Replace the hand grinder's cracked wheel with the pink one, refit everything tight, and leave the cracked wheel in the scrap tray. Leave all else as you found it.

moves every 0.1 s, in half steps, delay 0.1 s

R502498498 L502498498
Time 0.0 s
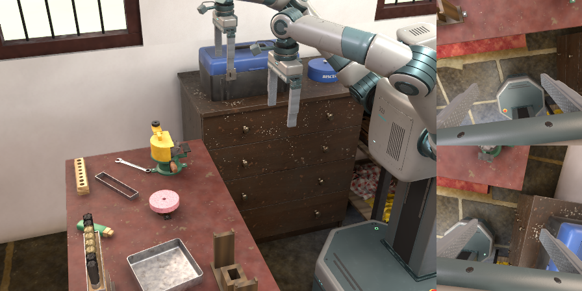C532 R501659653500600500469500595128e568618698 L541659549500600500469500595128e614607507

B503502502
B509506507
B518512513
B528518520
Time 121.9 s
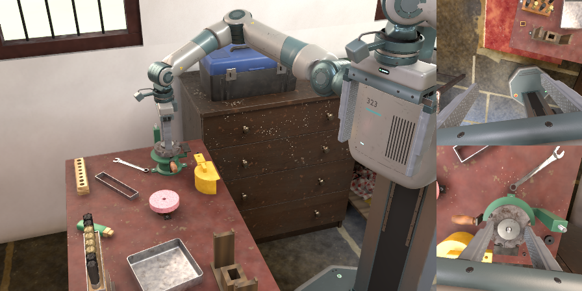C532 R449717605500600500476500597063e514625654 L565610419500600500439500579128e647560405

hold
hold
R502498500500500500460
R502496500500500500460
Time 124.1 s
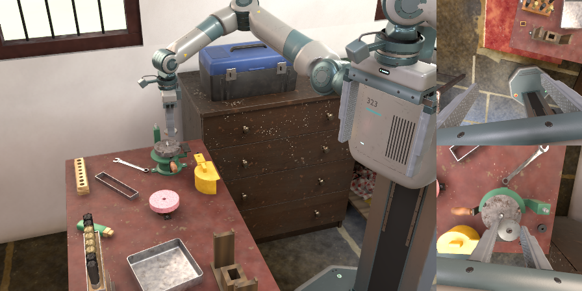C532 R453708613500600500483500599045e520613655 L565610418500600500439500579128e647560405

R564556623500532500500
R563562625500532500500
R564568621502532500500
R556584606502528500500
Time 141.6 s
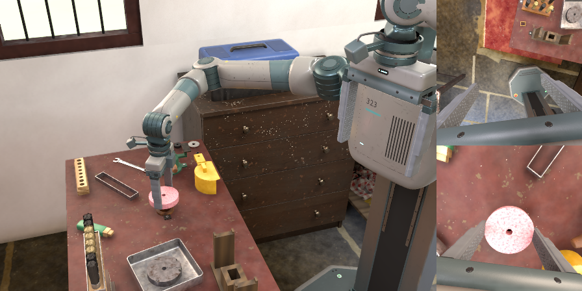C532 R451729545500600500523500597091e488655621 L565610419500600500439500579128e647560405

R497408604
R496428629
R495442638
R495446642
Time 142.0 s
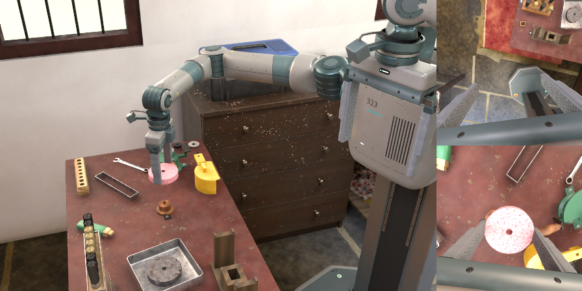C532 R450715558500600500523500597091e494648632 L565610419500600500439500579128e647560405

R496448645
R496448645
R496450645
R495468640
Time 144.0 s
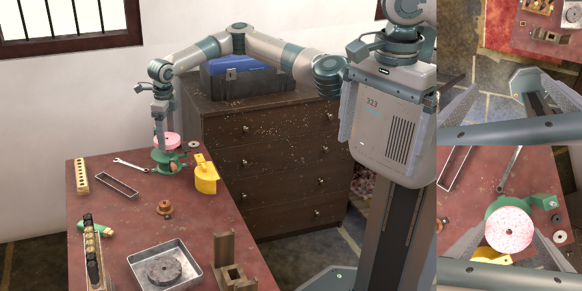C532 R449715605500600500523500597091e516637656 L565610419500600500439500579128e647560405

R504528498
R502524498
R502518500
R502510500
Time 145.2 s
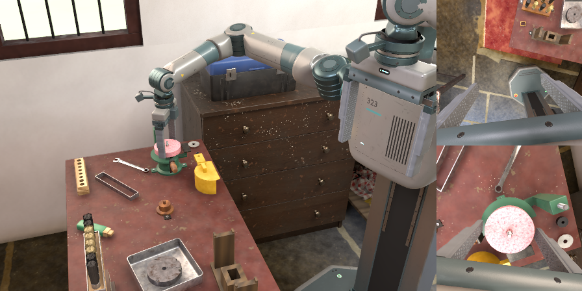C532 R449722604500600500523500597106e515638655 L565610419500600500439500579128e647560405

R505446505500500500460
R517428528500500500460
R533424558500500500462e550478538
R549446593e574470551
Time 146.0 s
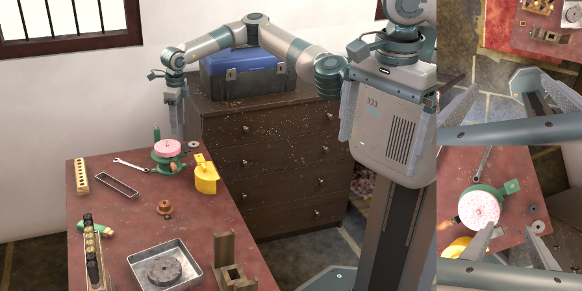C532 R459710624500600500523500597063e530631665 L565610419500600500439500579128e647560405

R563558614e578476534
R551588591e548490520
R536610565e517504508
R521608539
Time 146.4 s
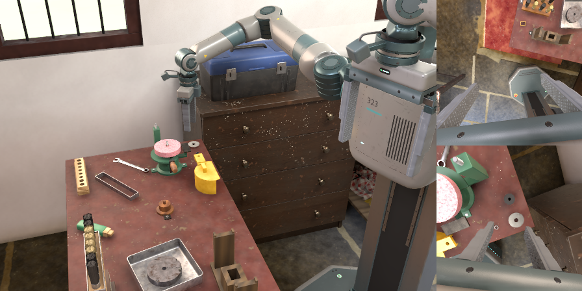C532 R468720641500600500523500597063e543627671 L565610419500600500439500579128e647560405

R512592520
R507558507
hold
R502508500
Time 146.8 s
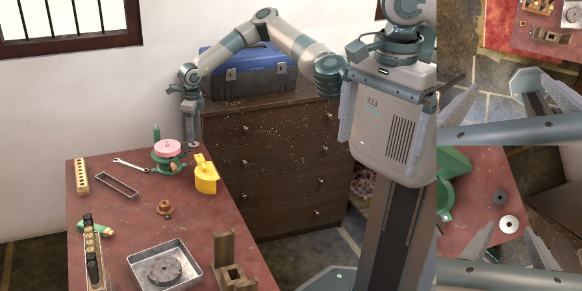C532 R470735644501600500523500597063e541628670 L565610419500600500439500579128e647560405

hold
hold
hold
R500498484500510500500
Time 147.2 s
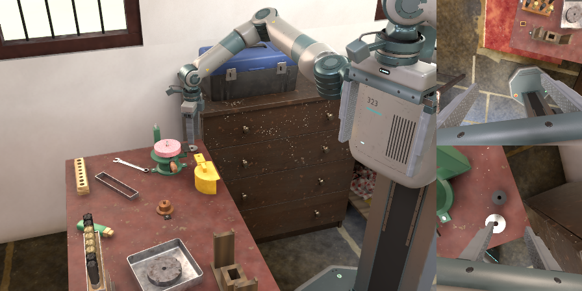C532 R470735645500600500523500597063e541629670 L565610419500600500439500579128e647560404

R498496469500520502500
R495496457500528502500
R493496455500528500500
R496498465500520500500
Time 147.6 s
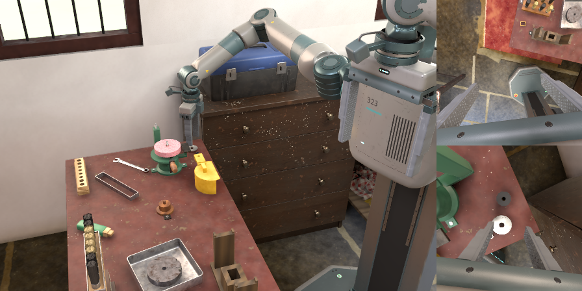C532 R469735640500600500533500594063e540629670 L565610419500600500439500579128e647560405

R498498482500512500500
hold
hold
hold
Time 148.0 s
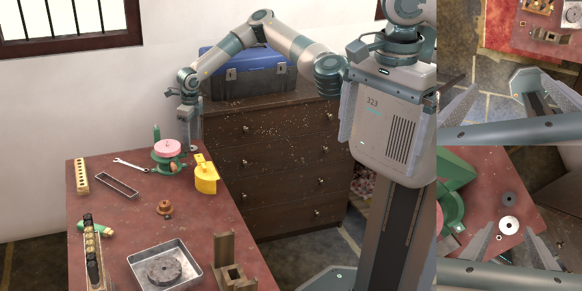C532 R468735637500600500540500592063e538629669 L565610419500600500439500579128e647560405

hold
R502518498
R502536498
R502544498
R502538500
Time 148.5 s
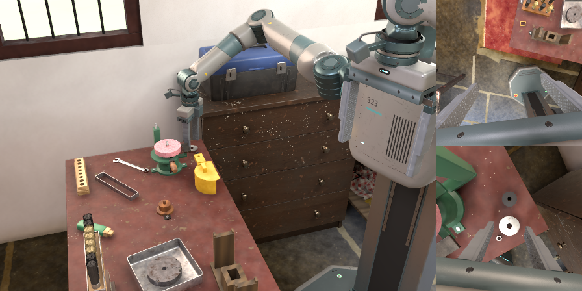C532 R468738637500600500540500592063e537630668 L565610419500600500439500579128e647560405

R502524500
hold
hold
hold
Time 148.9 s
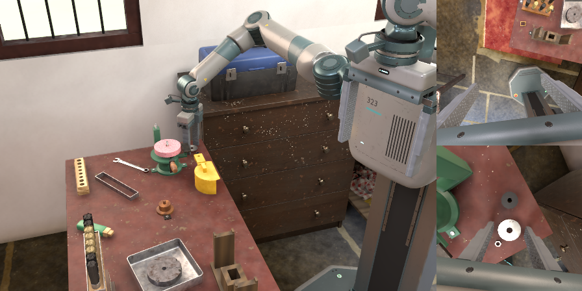C532 R468743637500600500540500592063e534631667 L565610419500600500439500579128e647560405

hold
R502498500500500500460
R502498500500500500460
R504496500500500500460
R504496500500500500490
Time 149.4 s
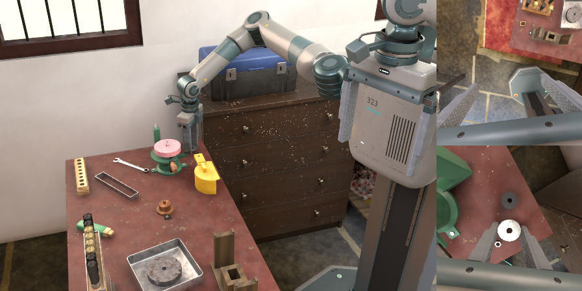C532 R468743637500600500540500592042e534631667 L565610419500600500439500579128e647560405

R502496500500500500490
R502496500500500500490
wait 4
R502476498
R502450498e517498508
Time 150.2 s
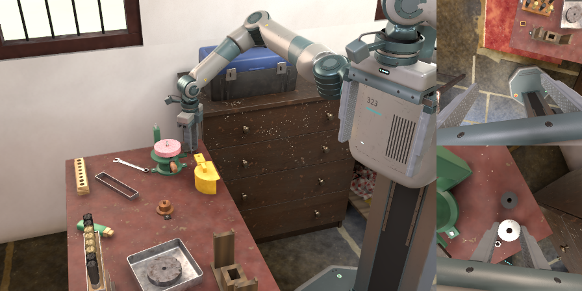C532 R468743637500600500540500592042e534631667 L565610419500600500439500579128e647560405

R497414492e529494514
R492388481
R482376464
R472378446
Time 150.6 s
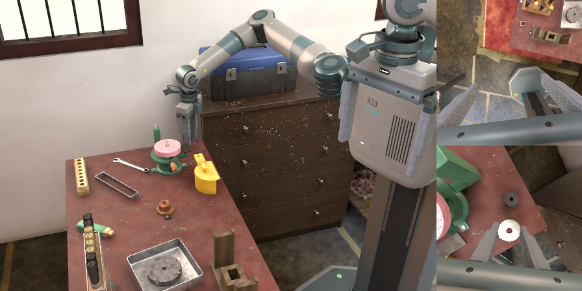C532 R467730635500600500540500592042e538630669 L565610419500600500439500579128e647560405

R461390427
R450404411
R444416398
R440426394
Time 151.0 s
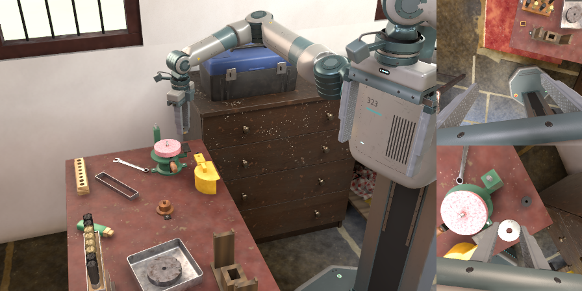C532 R461713624500600500540500592042e534630667 L565610418500600500439500579128e647560405

R442448394
R446474401
R462508429
R479532457
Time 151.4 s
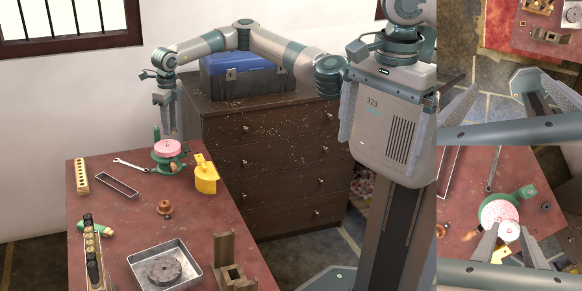C532 R451706608501600500540500592042e521635659 L565610418500600500439500579128e647560405

R492532483
hold
R502506498
hold
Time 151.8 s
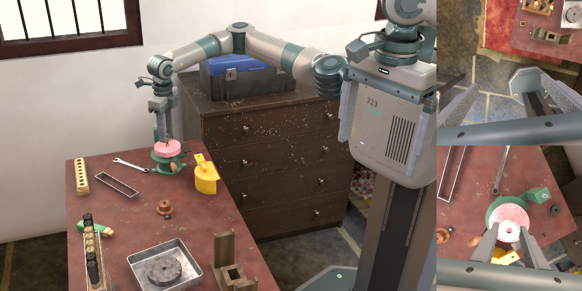C532 R449711605500600500540500592042e516637656 L565610419500600500439500579128e647560405

hold
hold
R502506500
R502514500
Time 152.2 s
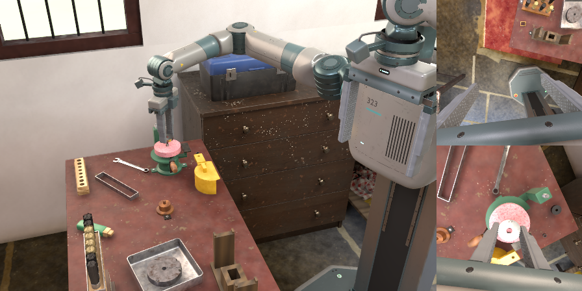C532 R449711604500600500540500592042e516637656 L565610418500600500439500579128e647560405

R502526500
R502530500
R502530500
R502524500
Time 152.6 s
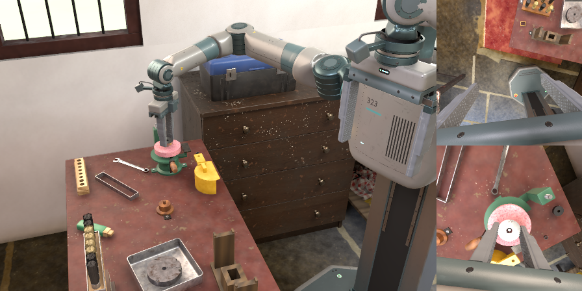C532 R449715604500600500540500592042e516637656 L565610419500600500439500579128e647560405

R504516500
hold
hold
hold
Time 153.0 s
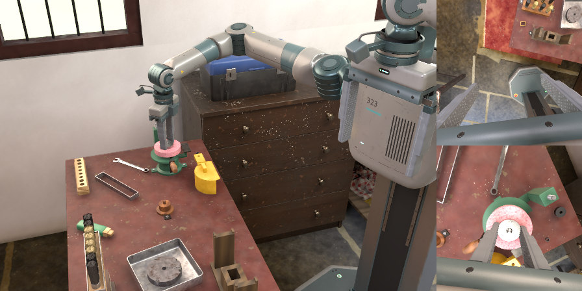C532 R449718605500600500540500592042e516637656 L565610419500600500439500579128e647560405

R502498498500500500515
R502496498
R502494498
R502488500
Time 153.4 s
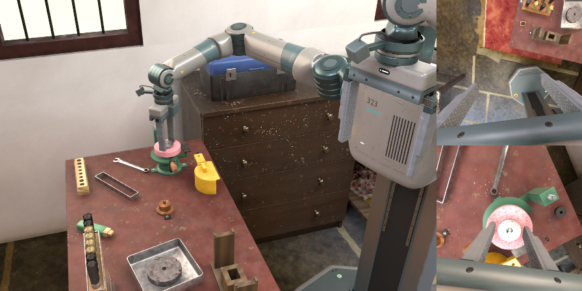C532 R449718604500600500540500592057e516637656 L565610419500600500439500579128e647560405

R504472500
R507456505500498500473
R524442519500486500500
R543438542500470500500e548480536
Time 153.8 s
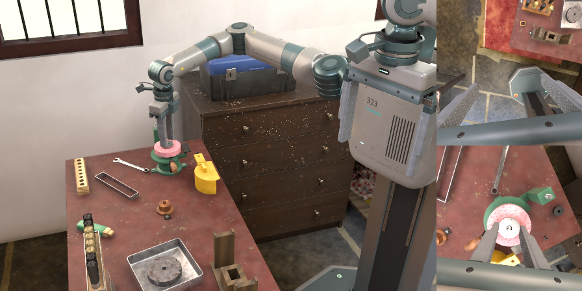C532 R449714605500600500539500592030e516637656 L565610419500600500439500579128e647560405

R567458565500452502500e571476549
R583488579500440500500
R590516586500436500500
R590536586500436500500
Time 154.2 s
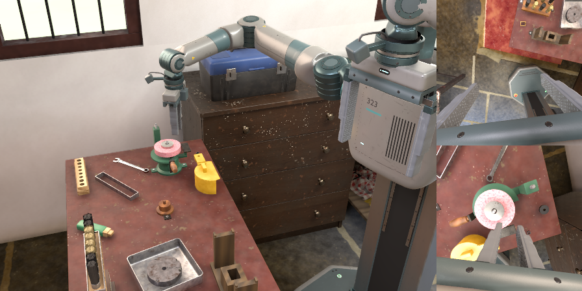C532 R459709614499600500515500599030e526633663 L565610419500600500439500579128e647560405

R583558579500442500500
R571578565500450498500e561482528
R552600549500462498500e531496514
R535610530500476500500e504508502
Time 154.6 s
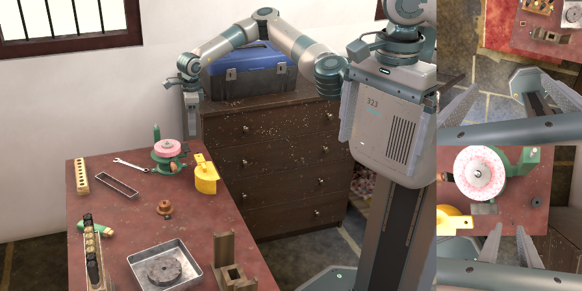C532 R471719626500600500484500599030e540628670 L565610419500600500439500579128e647560405

R520600517500486500500
R511578507
R506548503
hold
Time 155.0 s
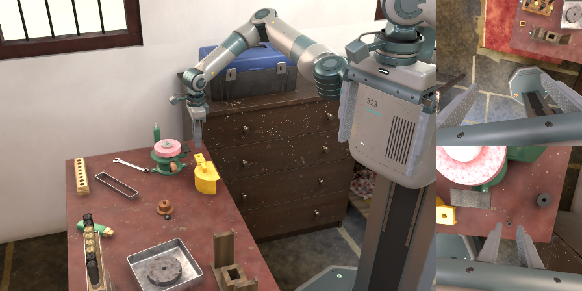C532 R474734629500600500475500597030e540629670 L565610419500600500439500579128e647560405

hold
hold
hold
hold
R502516498
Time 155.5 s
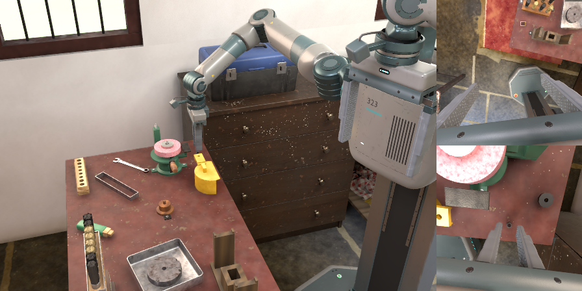C532 R474736629500600500475500597030e539629669 L565610419500600500439500579128e647560405

R502534498
R502540498
R500536500
R502522500
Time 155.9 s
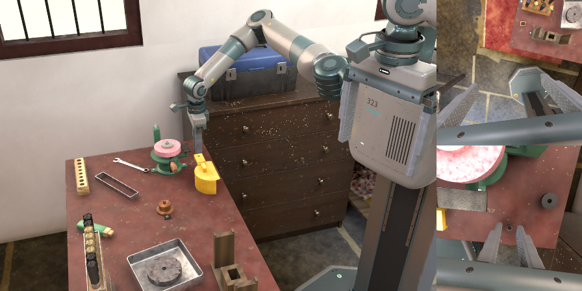C532 R475741629500600500475500597030e537630669 L565610419500600500439500579128e647560405

R502510500
hold
hold
hold
R502498500500500500470
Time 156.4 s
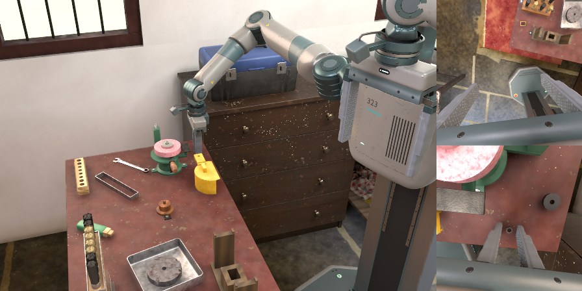C532 R474743629500600500475500597030e535631668 L565610419500600500439500579128e647560405

hold
hold
hold
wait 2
R502476498
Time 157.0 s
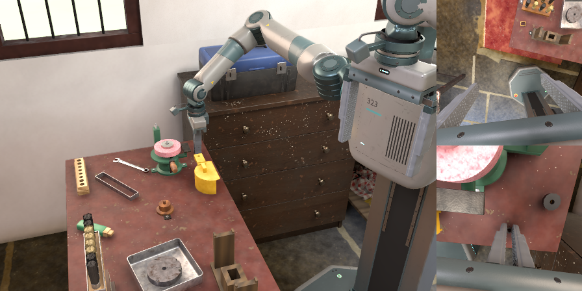C532 R474743629500600500475500597011e535631668 L565610419500600500439500579128e647560405

R502450498
R498414496e531488514
R493388491500498500500e531490514
R481376477500494500500e517496508
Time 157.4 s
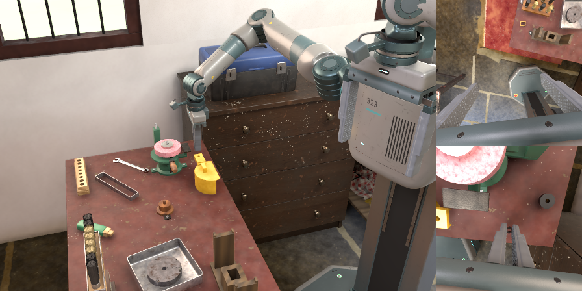C532 R474735629500600500475500597011e538629669 L565610419500600500439500579128e647560405

R466376464500490500500e492502497
R448388445500486500500e462514483
R434400431500484498500
R421414420500482500500
